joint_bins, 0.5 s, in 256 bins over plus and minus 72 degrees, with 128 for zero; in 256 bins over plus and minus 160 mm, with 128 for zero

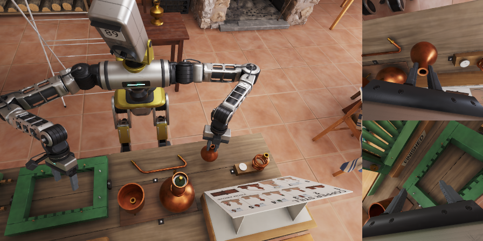R joints 80 66 -70 121 68 -88 -90, 459 -281 185, 45 -7 -89, -55 -81 -22, 83. L joints 121 83 -118 128 -90 80 -153, 362 317 150, 19 -6 -98, 30 95 0, 23. Torso joints 358. Base. Camera 770 45 988, -56 15 -81, 15 99 8

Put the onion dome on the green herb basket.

128 128 128 128 128 128 128 193 138 99 146 117 154 140 144 0 128 128 128 128
